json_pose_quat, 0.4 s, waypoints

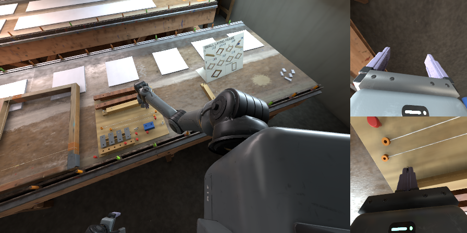R 445 -597 829, 0 0 -100, 92 38 0, 3. L 463 128 783, 0 0 -100, 0 100 0, 94. Base. Head -83 60. Camera 168 -66 1654, 6 -49 -87, -99 -12 0
{"right": {"position": [0.445, -0.597, 0.829], "rotation": [0.001, -0.556, -0.831, -0.002], "gripper": 0.003}, "left": {"position": [0.463, 0.128, 0.783], "rotation": [0.000, 0.000, 1.000, 0.000], "gripper": 0.094}, "base": [0.000, 0.000, 0.000], "head": [-1.451, 1.052]}

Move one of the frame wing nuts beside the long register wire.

{"right": {"position": [0.446, -0.597, 0.821], "rotation": [0.000, -0.556, -0.831, -0.002], "gripper": 0.000}}
